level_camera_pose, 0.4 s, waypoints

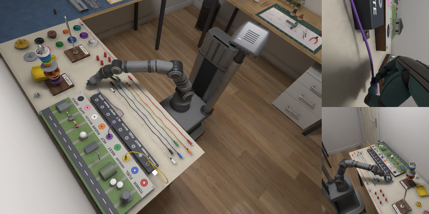R -285 967 763, -45 76 47, -73 -1 -68, 2, tips 15 28 90, 15 49 91, 5 37 54. Base. Camera 987, 11 84 53, 99 -13 0
R429742441455576547427499432002t500500500i500500500m500500500 B500500500

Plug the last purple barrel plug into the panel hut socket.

R433726435465589530420488442000t501503499i501497499m500501500
